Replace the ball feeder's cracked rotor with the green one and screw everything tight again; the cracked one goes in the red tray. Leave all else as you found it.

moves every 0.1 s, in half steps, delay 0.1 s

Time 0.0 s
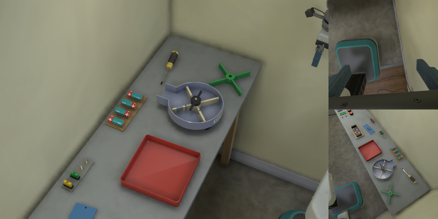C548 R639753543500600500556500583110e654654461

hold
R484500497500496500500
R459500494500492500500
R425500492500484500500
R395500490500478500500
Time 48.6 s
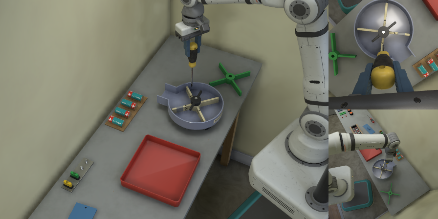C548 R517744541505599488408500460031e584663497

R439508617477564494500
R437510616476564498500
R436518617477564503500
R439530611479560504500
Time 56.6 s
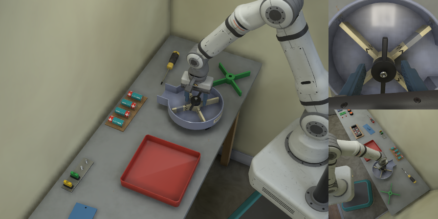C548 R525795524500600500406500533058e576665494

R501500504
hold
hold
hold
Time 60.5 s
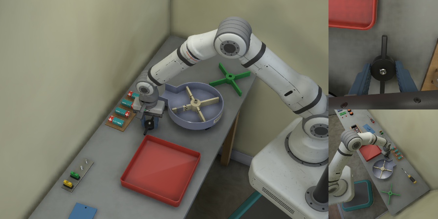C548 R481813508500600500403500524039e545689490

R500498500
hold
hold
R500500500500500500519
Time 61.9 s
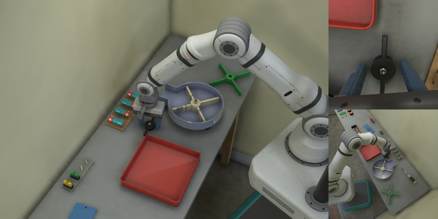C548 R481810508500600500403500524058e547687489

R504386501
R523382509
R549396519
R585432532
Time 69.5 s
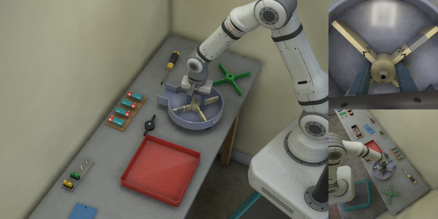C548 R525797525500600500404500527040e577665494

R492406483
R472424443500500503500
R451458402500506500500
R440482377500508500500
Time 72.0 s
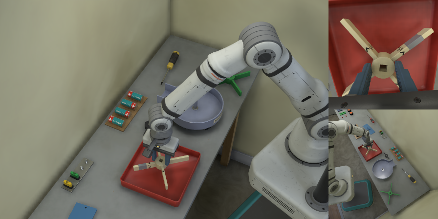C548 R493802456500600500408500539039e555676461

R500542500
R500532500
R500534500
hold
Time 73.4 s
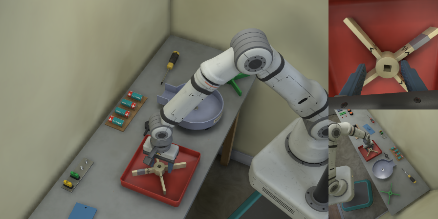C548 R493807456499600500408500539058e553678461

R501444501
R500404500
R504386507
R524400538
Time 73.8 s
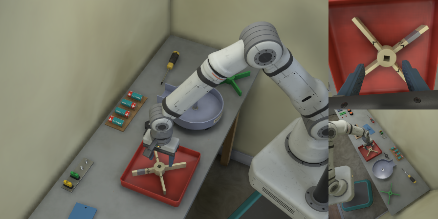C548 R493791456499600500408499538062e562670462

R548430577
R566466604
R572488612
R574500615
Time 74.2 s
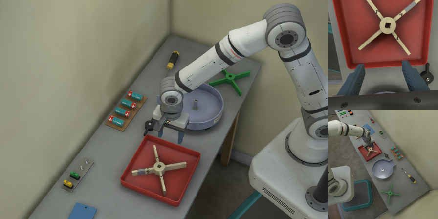C548 R504782474499600500408499538062e575662470

R574500615
R574500615
R574500615
R573502616
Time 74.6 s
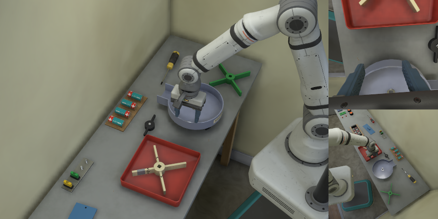C548 R519781497499600499408499539062e584658479

R573502616501500499500
R574502615
R574500615
R573500616
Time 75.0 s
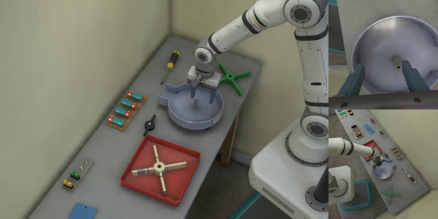C548 R534781521499600499408500539062e591657486

R573502616
R573502616
R573502616
R573500619
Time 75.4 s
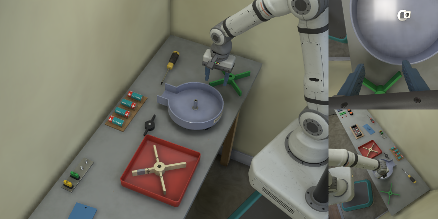C548 R549782544499600500408499539062e595658496

R572504618
R570512613
R566524604
R545536574
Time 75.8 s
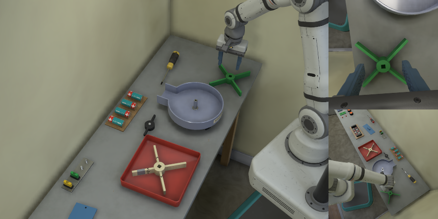C548 R563784566499600500408499539062e598662508

R524544541
R507532513
hold
hold
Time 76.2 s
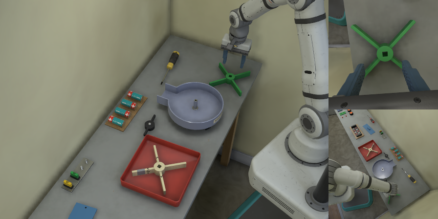C548 R566790572500600500408500538062e597665514

R500500500
hold
hold
R499530501500502500500
R496562504499504499500
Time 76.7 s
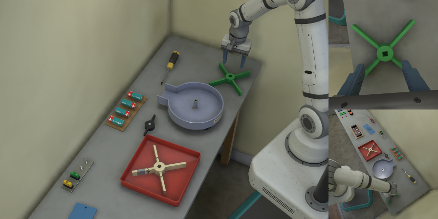C548 R566790572500600500408499539062e597666515

R496586507
R497586506500502500500
R499574501
R500558500
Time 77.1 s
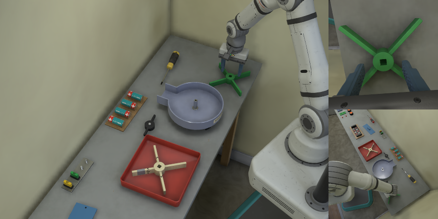C548 R565806573500600500409500540062e591674525

R500532500
R500512500
hold
hold
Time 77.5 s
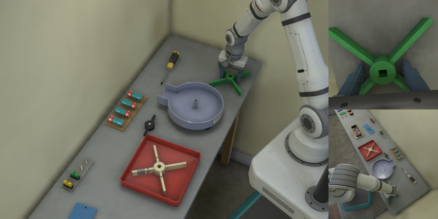C548 R565812573500600500409500541062e590677527

hold
R501498499500500500472
hold
hold
R500500500
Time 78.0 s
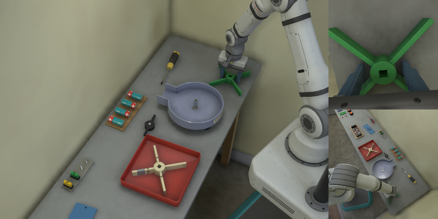C548 R565812573500600500409500541051e590676527

hold
hold
hold
hold
R500500500500500500494
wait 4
R500472500
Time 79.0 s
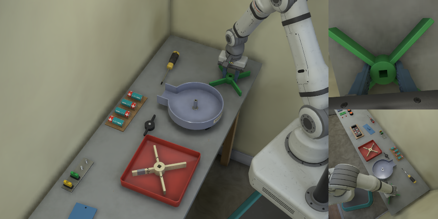C548 R565812573500600500409500541039e590676527

R500438500
R500398500
R497376497
R483376480
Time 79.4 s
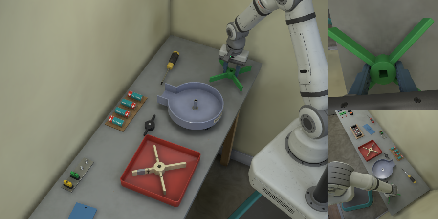C548 R565798573500600500409500541039e595668517

R462396456500502500500
R438436426
R420470405499502499500
R410492392499502499500
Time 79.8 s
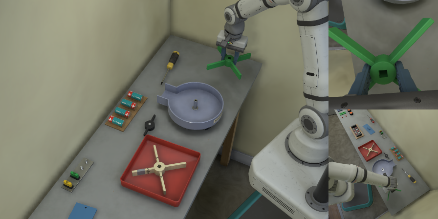C548 R556780562500600500409500541039e596660503

R407498389499504501500
R410502389
R411504391499504501500
R414516396
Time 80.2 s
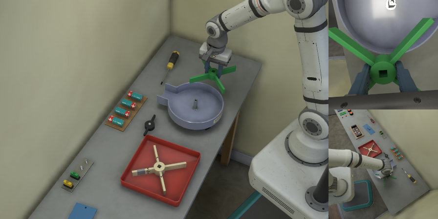C548 R538780540500600500410500543039e590659493

R424530409
R452546443
R480552477
R497538497
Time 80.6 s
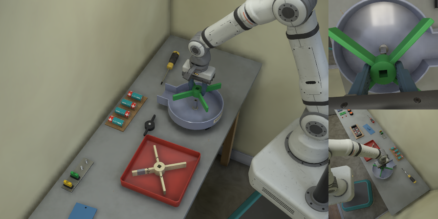C548 R525786524500600500410500544039e581662491

R501516501
hold
R501500501
hold
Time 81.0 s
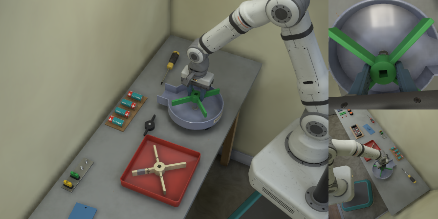C548 R525790524500600500410500544039e580663492

hold
hold
R500504500500502500500
R500508500
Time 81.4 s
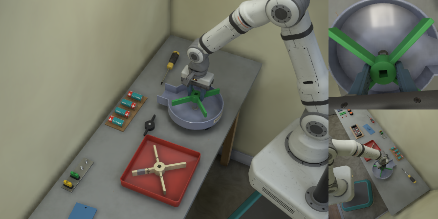C548 R525790525500600500411500545039e580663493

R501512499
R501512499501500501500
R500512500
R500510500
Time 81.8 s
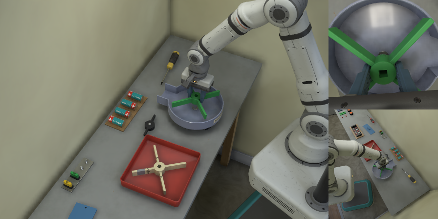C548 R525793524500600500411500545039e578664493

R500510500
R500510500
R500512500
R500510500
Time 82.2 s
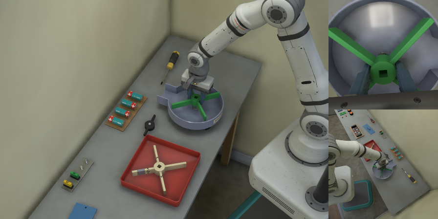C548 R525795524500600500411500545039e577665494

R500510500
R500510500
R500512500
R500512500
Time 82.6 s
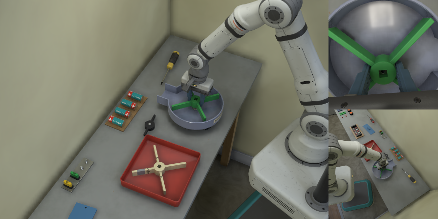C548 R525797524500600500411500545039e576666495

R500512500
R500510500
R500510500
R500510500
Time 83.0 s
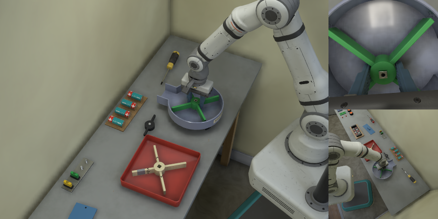C548 R525800524500600500411500545039e574667496

R500512500
R500510500
R500506500
hold
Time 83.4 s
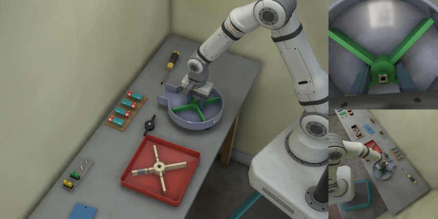C548 R525802525500600500411500545039e573668496

hold
R500502500500500500519
hold
hold
hold
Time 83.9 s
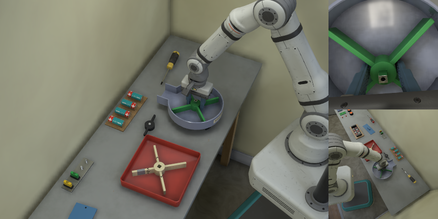C548 R525802525500600500411500545054e573668497

hold
hold
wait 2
R500474500500500500506
R500444500
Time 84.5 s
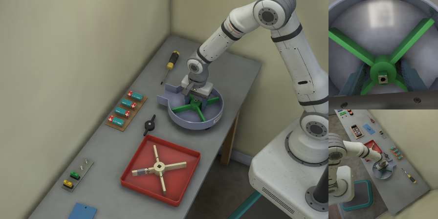C548 R525801525500600500411500545059e573667496

R490412496
R473404490500498500500
R434424478501496499500
R401458466500494497500
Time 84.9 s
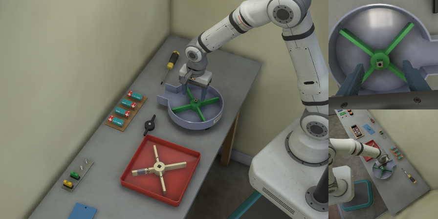C548 R520783522499600501410499544064e580662490

R379486457499492499500
R374498456500492500500
R376506454500492503500
R381518454499492501500
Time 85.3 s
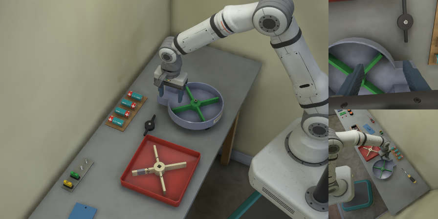C548 R495782513500600501408500539064e566669487

R407548466
R439576478500496500500
R472582491
R492564497
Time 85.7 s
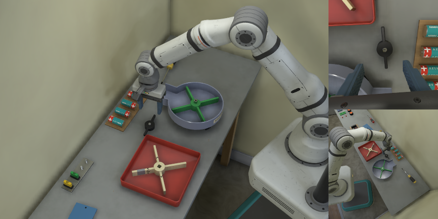C548 R481794508501600500407501536064e553680487

R501534501
R503512500
hold
hold
